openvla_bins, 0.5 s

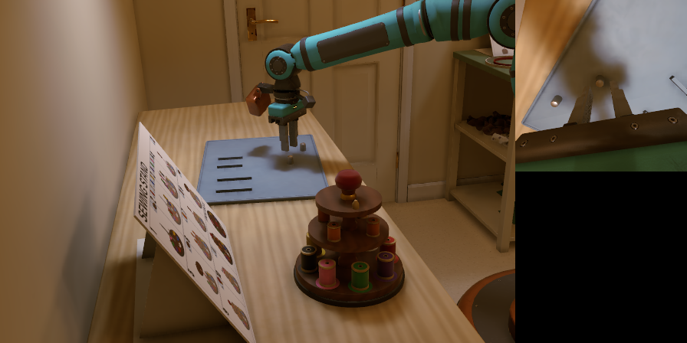R 86 -74 1538, 7 92 38, -61 34 -72, 29. Camera 601, -6 -92 -39

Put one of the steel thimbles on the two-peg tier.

128 131 130 128 128 128 68
